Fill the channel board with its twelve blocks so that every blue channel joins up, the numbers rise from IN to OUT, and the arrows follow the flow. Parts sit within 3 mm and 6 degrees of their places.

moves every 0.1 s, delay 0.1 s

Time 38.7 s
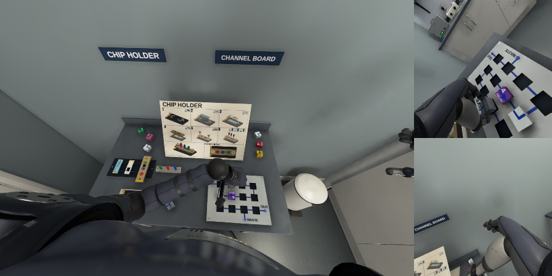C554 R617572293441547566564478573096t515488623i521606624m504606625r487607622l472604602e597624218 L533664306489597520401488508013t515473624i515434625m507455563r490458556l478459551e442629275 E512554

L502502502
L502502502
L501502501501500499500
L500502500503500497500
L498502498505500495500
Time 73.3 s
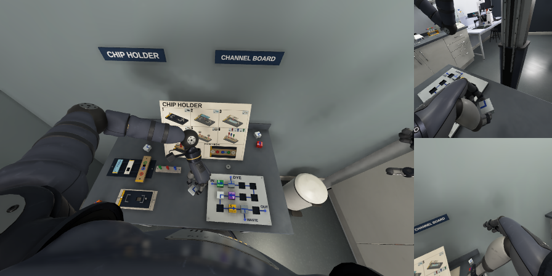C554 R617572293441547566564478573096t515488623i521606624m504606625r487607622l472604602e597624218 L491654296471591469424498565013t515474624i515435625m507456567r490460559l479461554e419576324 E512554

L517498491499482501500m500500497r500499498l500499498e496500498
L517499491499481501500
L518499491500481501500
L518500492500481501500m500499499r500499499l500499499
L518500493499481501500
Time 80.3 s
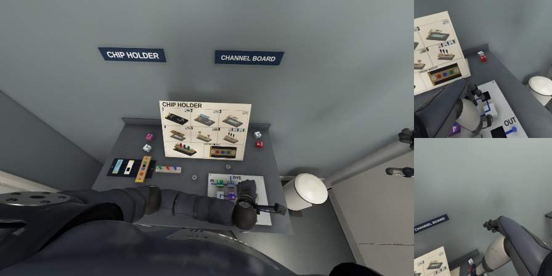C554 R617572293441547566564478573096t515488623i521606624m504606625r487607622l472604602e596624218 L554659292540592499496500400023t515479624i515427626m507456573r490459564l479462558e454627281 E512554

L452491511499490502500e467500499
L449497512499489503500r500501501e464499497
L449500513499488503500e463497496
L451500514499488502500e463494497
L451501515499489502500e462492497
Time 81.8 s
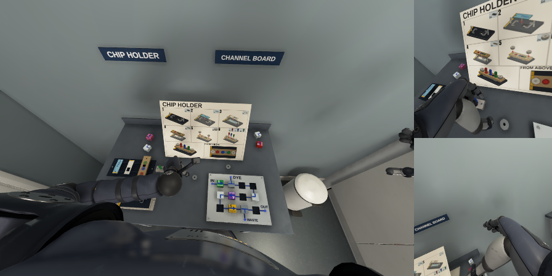C554 R617572293441547566564478573096t515488623i521606624m504606625r487607622l472604602e597624218 L476653321527595517556499417028t515483624i515423626m507457574r490460566l478461559e398609277 E512554

L455500526500488501500
L456500527501488501500e480476501
L457500527501488500500
L457500528501488500500
L457500529501489500500
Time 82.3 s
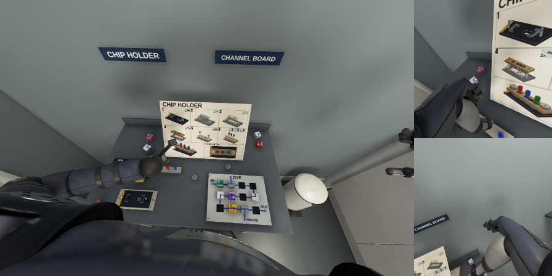C554 R617572293441547566564478573096t515488623i521606624m504606625r487607622l472604602e597624218 L451654335522595523573499432028t515483624i515423626m507457574r490460566l478461559e385595277 E512554

L458500530501489500500
L459501531501488500500e494487504
L463504529501488500500e497492505
L468508526502489500500
L476512518501491500500
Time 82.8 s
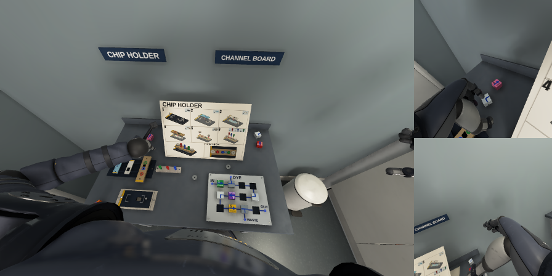C554 R617572293441547566564478573096t515488623i521606624m504606625r487607622l472604602e597624218 L428654352517594528586500450028t515483624i515423626m507457574r490460566l478461559e381588278 E512554

L486514510501493499500
L494513505
L499509501
L500505500
hold
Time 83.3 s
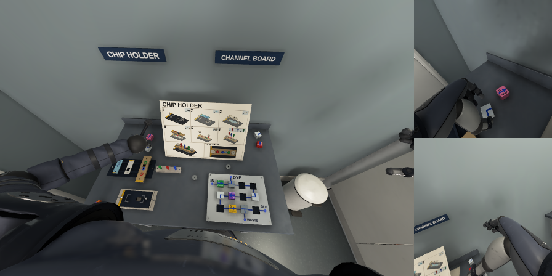C554 R617572293441547566564478573096t515488623i521606624m504606625r487607622l472604602e597624218 L421661358515594532591499459028t515483624i515423626m507457574r490460566l478461559e383591278 E512554

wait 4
L501500499
hold
L500500499
hold
hold
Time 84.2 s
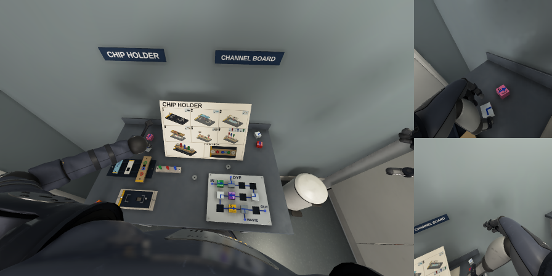C554 R617572293441547566564478573096t515488623i521606624m504606625r487607622l472604602e597624218 L421661358515594532591500458028t515483624i515423626m507457574r490460566l478461559e383591278 E512554

L499506500500499500500
L498512499
L498515498
L498513499t500495500i500504500
L498510500i500505500
L499506500t500495500i500505500
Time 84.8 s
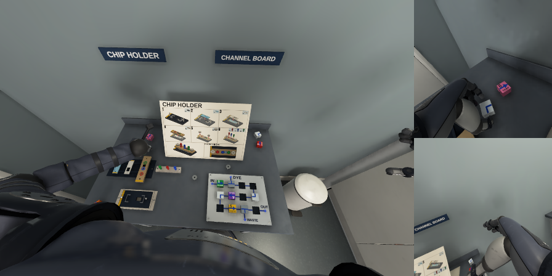C554 R617572293441547566564478573096t515488623i521606624m504606625r487607622l472604602e597624218 L420667357514594532591500459027t515483624i515424626m507457574r490460566l478461559e384594278 E512554

L500503499t500496500i500505500
Lt500496500i500505500
Lt500496500i500506500
Lt500496500i500506500
Lt500496500i500506500
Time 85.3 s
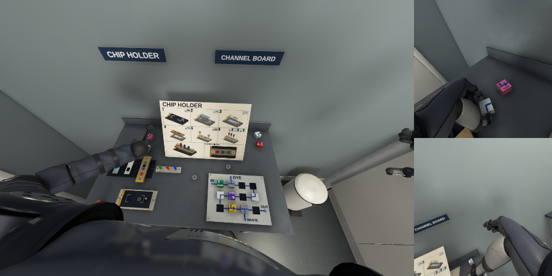C554 R617572293441547566564478573096t515488623i521606624m504606625r487607622l472604602e597624218 L420669357514594532591500459017t515476624i515432626m507457574r490460566l478461559e385594277 E512554

L500498500t500495499i500505499
L500491500t501487497i502513496m500500497r500499498l501500498
L501482500500501500500t501479494i503520493r500500497
L504474496500505500500t501479493i503520492m500500497l501500497
L509471490500509500500t502477493i503522493m500500497r500500497e485475499
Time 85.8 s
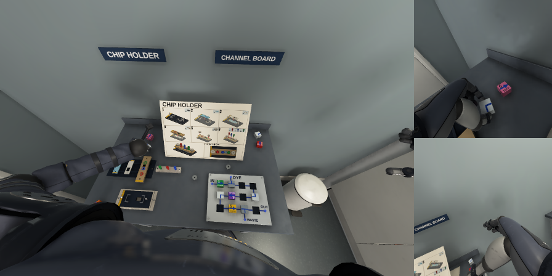C554 R617572293441547566564478573096t515488623i521606624m504606625r487607622l472604602e597624218 L420665357515594532591500459014t515474625i515435625m507456572r490460564l479461558e383592277 E512554

L516477482500513499500m500500497r500500497l501500498
L521484478500517499500m500500497l500500498
L523491476500519499500i504522492m500500497r500500497l500500498
L524495475500519498500
L526499475500519498500m500500497r500499497l500499498
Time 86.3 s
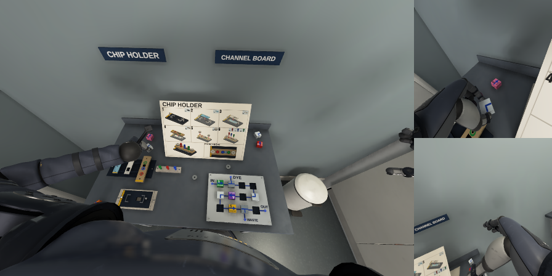C554 R617572293441547566564478573096t515488623i521606624m504606625r487607622l472604602e597624218 L429654347523594527577499436013t515474624i515435626m507456568r490460561l479461555e376580275 E512554

L527500476500519499500
L527500477500519499500m500500497r500499498l500499498
L527500478500519498500
L528500479500519498500
L529500480500519499500m500499499r500499499l500499499
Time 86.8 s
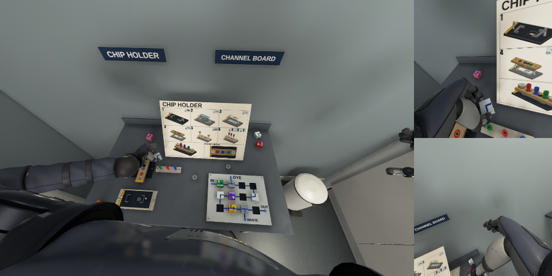C554 R617572293441547566564478573096t515488623i521606624m504606625r487607622l472604602e597624218 L444653334534593516550497413013t515474624i516435626m507456564r490459557l478459552e374576272 E512554

L530500480499519499500
L531500481499519498500
L532499483499519498500r499499499
L532500483499519499500
L532500484499519499500e506510507
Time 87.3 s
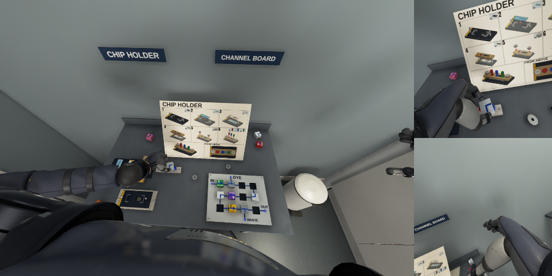C554 R617572293441547566564478573096t515488623i521606624m504606625r487607622l472604602e597624218 L461653322539592502515496401014t515474624i516435626m507455563r490458556l478458551e375579272 E512554

L532500485499518499500e508511509
L533500486499518499500e510514510
L534500487499519499500
L534500488499519499500
L535499489499519499500
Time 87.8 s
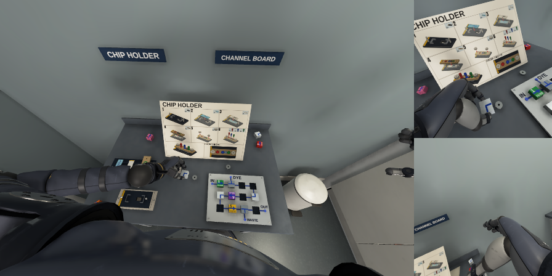C554 R617572293441547566564478573096t515488623i521606624m504606625r487607622l472604602e597624218 L479654314538591487480494402014t515474624i516435626m507455563r489458556l478458551e380587277 E512554

L536499490499519499500
L536500491499519499500
L536500492499519499500
L536499493499519500500
L536500494499519500500e529509531
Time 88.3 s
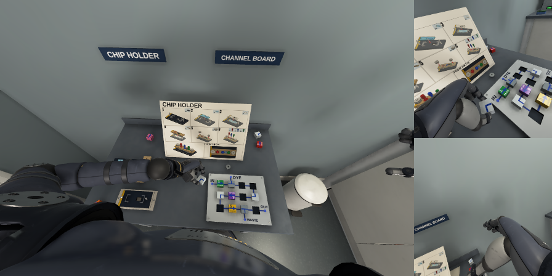C554 R617572293441547566564478573096t515488623i521606624m504606625r487607622l472604602e597624218 L499654307532590472446493416014t515474624i516435626m507455563r489458556l478458551e391596287 E512554

L537500495499518500500e532506532
L538499496498518500500
L538499497498519500500
L537500498499519500500
L537500498499518500500
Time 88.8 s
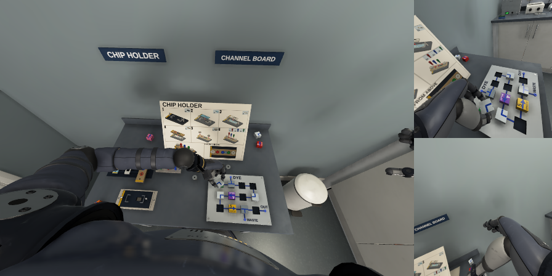C554 R617572293441547566564478573096t515488623i521606624m504606625r487607622l472604602e597624218 L519654304519590460420491440014t515474624i516435626m507455563r489458556l478458551e410600304 E512554

L538500499499518500500
L538499500499519500500
L538500502499519500500
L538501503499519500500
L538503503499519500500
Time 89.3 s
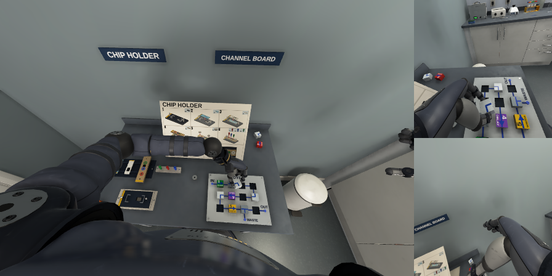C554 R617572293441547566564478573096t515488623i521606624m504606625r487607622l472604602e597624218 L539654304503589454404489472014t515474624i516435626m507455563r489458556l478458551e435599317 E512554

L537505503499518500500
L534509502500517500500
L529514502500515500500
L517517501500509500500
L506516500500504500500
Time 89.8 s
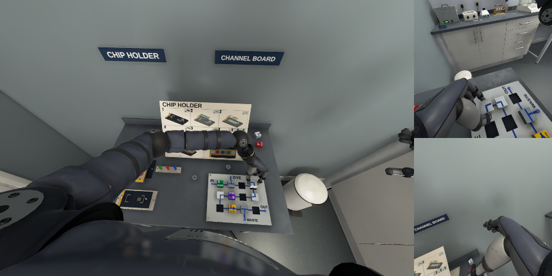C554 R617572293441547566564478573096t515488623i521606624m504606625r487607622l472604602e596624218 L558658305487588454401488506014t515474624i516435626m507455563r489458556l478458551e463599317 E512554

L499511501t504477493r500499500
L499505501
L499502501
hold
hold
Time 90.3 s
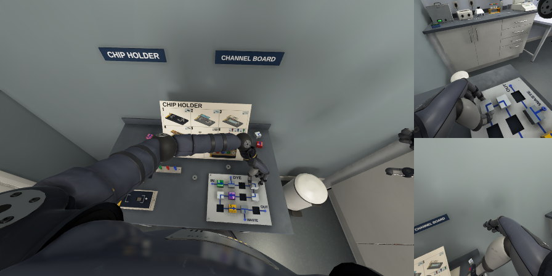C554 R617572293441547566564478573096t515488623i521606624m504606625r487607622l472604602e597624218 L559663305486588454401488509014t517474624i516435626m507455563r490457556l478458551e468600315 E512554

L500503501501499501500
L500505502501497501500
L500505502
L500503501t501477493i503521493
L502502502
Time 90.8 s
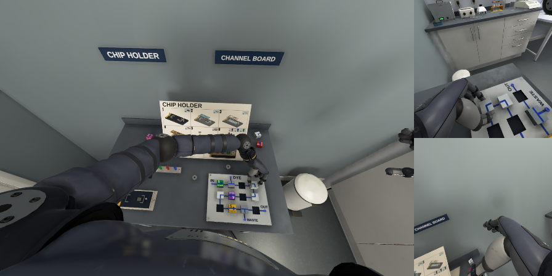C554 R617572293441547566564478573096t515488623i521606624m504606625r487607622l472604602e597624218 L559665306486588454401487506014t517474624i516435626m507455563r490457556l478458551e467601314 E512554

L503502502501500500500
L502501501502500499500
L500501500503500498500
L498502499504500495500
L496503498506500493500e483503502
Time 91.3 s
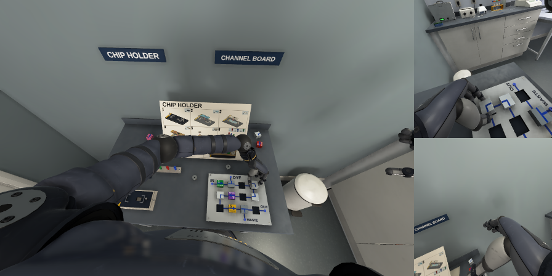C554 R617572293441547566564478573096t515488623i521606624m504606625r487607622l472604602e596624218 L560666306487589457401489506014t516474624i516435626m507455563r490457556l478458551e468601314 E512554

L496503497507500492500e482503502
L496503497506500493500t501482495i502516495
L498503498503500496500t500494499i500506499
L499502499501500499500t500501500i500499500
Lt500502500i500498500
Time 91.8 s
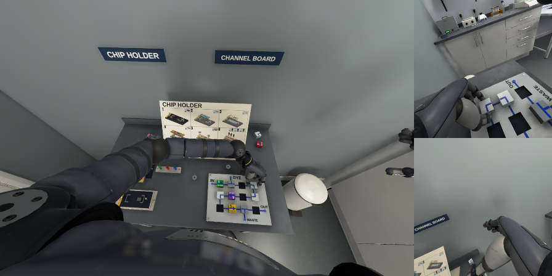C554 R617572293441547566564478573096t515488623i521606624m504606625r487607622l472604602e597624218 L559668305498594466400500506014t516474624i515434626m507455563r490457556l478458551e460603314 E512554

Lt501503500i501497500
Lt501504500i501496500
Lt500506500i500493500m500501505r500502503l501502502
Lt499506500i499493500m500502507r500503504l501503503
Lt498505500i499494500m499502508r500502506l500501504
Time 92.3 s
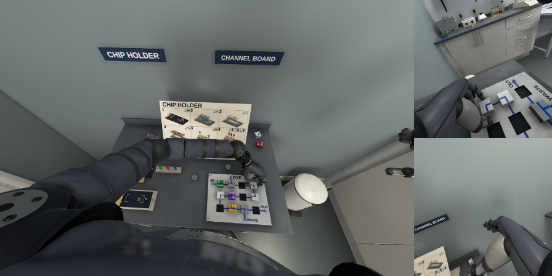C554 R617572293441547566564478573096t515488623i521606624m504606625r487607622l472604602e597624218 L559668305498594466400500506022t516480624i516429626m507456565r490458558l478460552e460603314 E512554

L500496500m499500506l500501503
L500487500i499497500m499499504r500500503
L496476502500499501500t500497500i500501500m500499503r500500502l501500502
L487469503501497502500t500496500i500502500r500500502l501500502
L475471505503494503500t500501500i500499500r500500502
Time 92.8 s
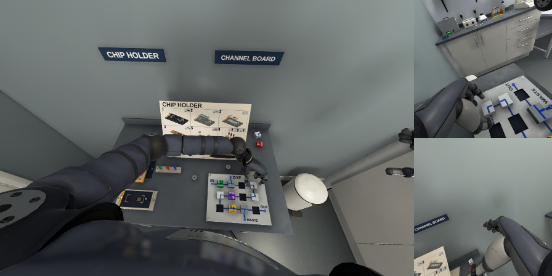C554 R617572293441547566564478573096t515488623i521606624m504606625r487607622l472604602e596624218 L557661306497594466400499504026t515482624i515425626m506457573r490460563l478461556e458601316 E512554

L460482508503491505500t500502500r500500502l500500502
L451492510503490506500r500500502e455486507
L449497511504490506500l500500502
L449499511504490506500
L449500510504490507500
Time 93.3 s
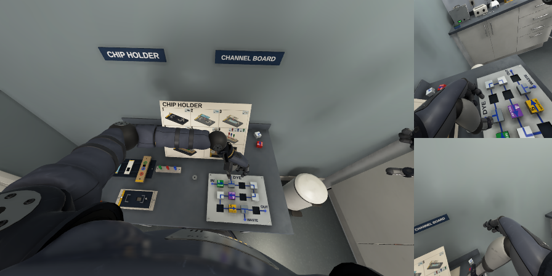C554 R617572293441547566564478573096t515488623i521606624m504606625r487607622l472604602e597624218 L534653311494596473401490486028t515483624i515423626m506456574r490460566l478461559e437593321 E512554

L449501510504490506500
L449501511504490506500
L449500511505490506500
L450499511505490505500e461484485
L449500511505490505500
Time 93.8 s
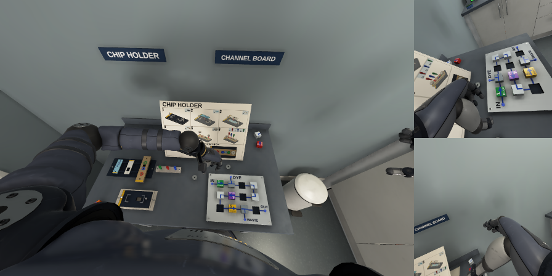C554 R617572293441547566564478573096t515488623i521606624m504606625r487607622l472604602e597624218 L506654317488597479408482466028t515483624i515423626m506456574r490460566l478461560e412588315 E512554

L449500511505490506500
L449500510505490505500
L450500510505490505500
L449501511505490505500
L449501511506490505500
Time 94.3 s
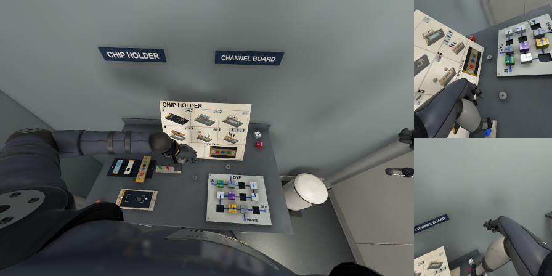C554 R617572293441547566564478573096t515488623i521606624m504606625r487607622l472604602e597624218 L478654324483598486418478447028t515483624i515423626m506456574r490460566l478461560e392579303 E512554

L449500510506490504500
L450500511506490504500
L450500511506490504500
L449500511506489504500
L450500513506489504500
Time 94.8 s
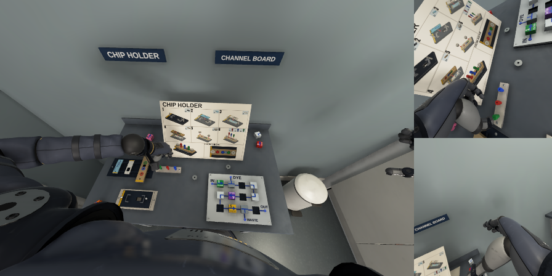C554 R617572293441547566564478573096t515488623i521606624m504606625r487607622l472604602e597624218 L449654330478597493432480430028t515483624i515423626m506456574r490460566l478461560e378568288 E512554

L451500517506490504500
L454500523506490503500
L459501530506490503500
L468501538507490503500
L479500545507490503500
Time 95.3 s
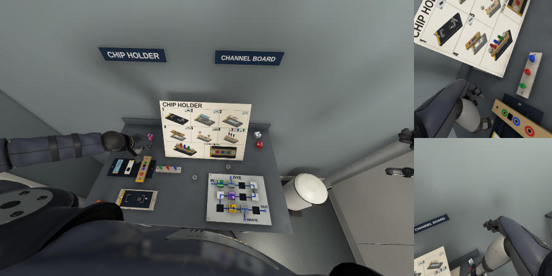C554 R617572293441547566564478573096t515488623i521606624m504606625r487607622l472604602e597624218 L424654344472596500448485416028t515483624i515423626m506456574r490460566l478461560e373560280 E512554

L489500550507490503500e511513522
L497500551507490503500
L501502548508490503500
L502508541508490502500
L502513530507491502500
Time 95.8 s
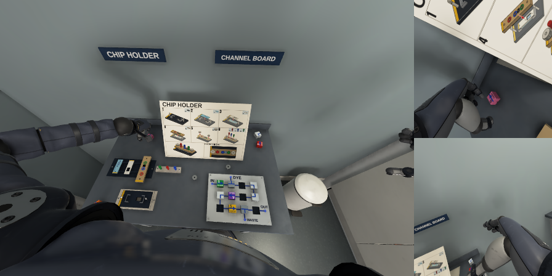C554 R617572293441547566564478573096t515488623i521606624m504606625r487607622l472604602e597624218 L420655370468594507466495406028t515483624i515423626m506456574r490460566l478461560e379568290 E512554

L501515516505494502500
L500514506503497501500
L500509502
L501505500
hold
